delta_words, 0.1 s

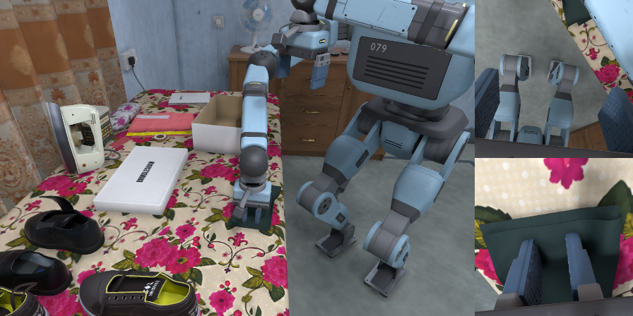R 39 572 622, 0 100 0, -98 0 17, 25. L 145 210 695, 0 100 0, -63 0 77, 94. Camera 1349, 0 53 85, 100 0 0

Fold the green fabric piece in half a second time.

R down 2 away 2 ccw 2 L right 0
